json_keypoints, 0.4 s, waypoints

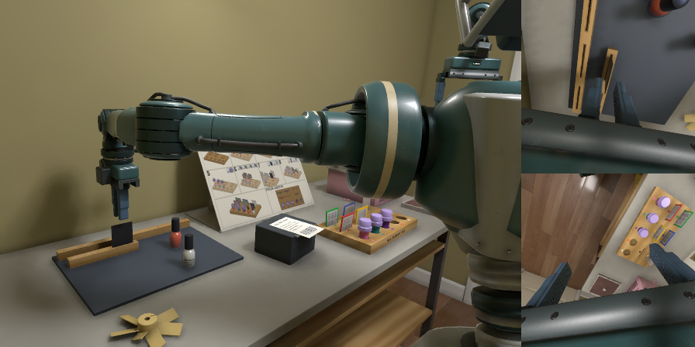R 411 -69 379, 0 0 -100, 0 100 0, 110. L 235 730 108, 1 0 -100, -66 -75 0, 17. Base. Camera -521 349 414, 97 8 -24, 9 -99 5
{"right": {"points": [410.8, -68.7, 498.7, 410.9, -133.6, 378.7, 410.9, -3.6, 378.8]}, "left": {"points": [234.6, 729.6, 228.3, 223.1, 715.6, 108.2, 247.9, 743.6, 108.4]}, "base": [0.0, 0.0, 0.000]}

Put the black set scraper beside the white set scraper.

{"right": {"points": [410.6, -68.4, 498.6, 410.7, -133.4, 378.5, 410.7, -3.4, 378.6]}, "left": {"points": [234.5, 729.6, 188.7, 223.0, 715.6, 68.6, 247.7, 743.7, 68.8]}, "base": [0.0, 0.1, 0.000]}
